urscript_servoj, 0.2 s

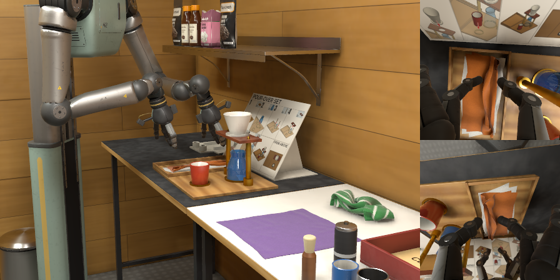R joints -7 9 -41 118 -28 -88 -57, 336 39 926, 23 20 -95, -60 80 2, 26, tips 0 -23 145, 23 102 129, 0 21 147, -23 103 129. L joints 15 22 -52 103 40 -97 138, 489 158 915, 27 22 -94, 60 -80 -2, 26, tips 0 23 145, 23 -102 129, 0 -21 147, -23 -102 129. Torso joints 913. Base. Camera 946 -1825 1333, -24 95 -20, 97 24 -1
servoj([-0.1305, 0.1521, -0.7208, 2.0512, -0.4808, -1.5344, -0.9942]) # right
rq_move(201) # right
set_thumb([0.000, -0.023, 0.145]) # right
set_index([0.023, 0.102, 0.129]) # right
set_middle([0.000, 0.021, 0.147]) # right
set_ring([-0.023, 0.103, 0.129]) # right
servoj([0.2596, 0.3860, -0.9140, 1.8057, 0.6939, -1.6925, 2.4171]) # left
rq_move(202) # left
set_thumb([0.000, 0.023, 0.145]) # left
set_index([0.023, -0.102, 0.129]) # left
set_middle([0.000, -0.021, 0.147]) # left
set_ring([-0.023, -0.102, 0.129]) # left
set_torso([0.913])
set_base([0.000, 0.000, 0.0000])

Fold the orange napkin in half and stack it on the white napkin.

servoj([-0.1520, 0.1918, -0.8205, 2.1721, -0.4691, -1.6264, -0.9104]) # right
rq_move(202) # right
set_index([0.023, 0.103, 0.130]) # right
servoj([0.2341, 0.5174, -1.0111, 1.9824, 0.6854, -1.7523, 2.5478]) # left
set_ring([-0.023, -0.103, 0.129]) # left
set_base([0.000, 0.000, -0.0001])
